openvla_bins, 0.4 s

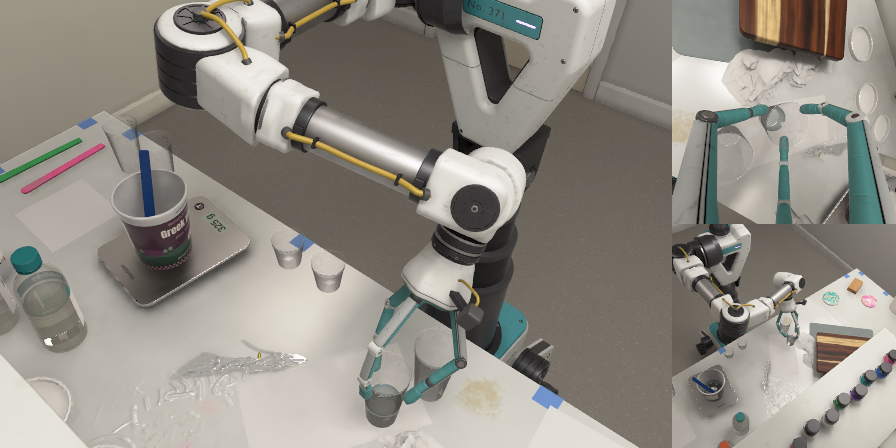R 62 204 804, -36 85 39, -90 -42 9, 56, tips 0 -34 199, 29 17 199, -31 18 199. Camera 810, 0 -71 -71

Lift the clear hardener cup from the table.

83 81 136 116 149 120 60 128 128 128 128 128 128 128 128 128
